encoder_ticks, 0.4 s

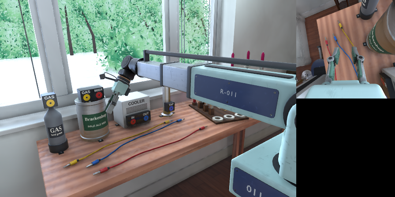R joints 87 92 118 147 36 -92 -72, 219 -714 971, 59 4 -81, -17 -97 -18, 36. Torso joints 639. Base. Camera 502 115 1269, -49 -82 -29, -85 52 -5
3040,3095,118,147,2459,998,1224,36,639,0,0,2048

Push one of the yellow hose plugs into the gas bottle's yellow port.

2976,3008,119,147,2570,1064,1013,36,639,0,0,2048
